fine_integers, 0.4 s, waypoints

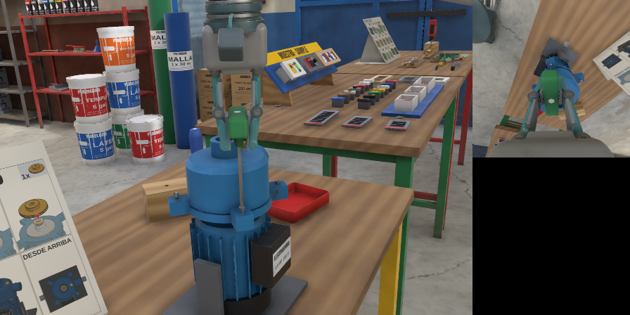R 765 223 304, 3 -2 -100, 86 51 1, 20. Base. Camera 490 680 451, 50 -81 -31, -86 -51 -5
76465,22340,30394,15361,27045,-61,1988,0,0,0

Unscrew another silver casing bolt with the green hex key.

76395,22197,30299,-1066,31176,155,1095,-2,7,0
